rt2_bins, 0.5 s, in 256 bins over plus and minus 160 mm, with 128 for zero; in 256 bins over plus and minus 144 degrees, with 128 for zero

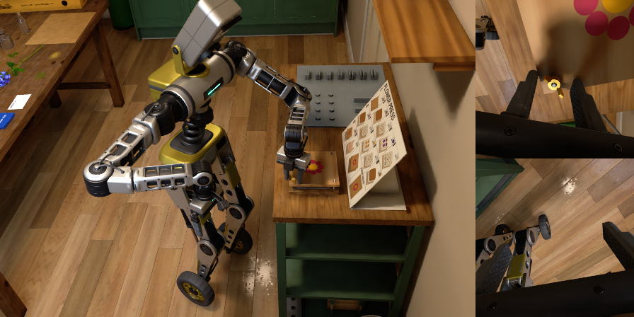R 300 -340 124, 0 0 -100, 0 -100 0, 110. L 422 1 72, 0 0 -100, 100 5 0, 40. Base. Camera 970 -1070 1253, -44 60 -67, 84 53 -8

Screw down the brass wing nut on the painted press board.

0 128 128 128 128 128 128 0 128 128 128 128 128 128 255 128 128 128
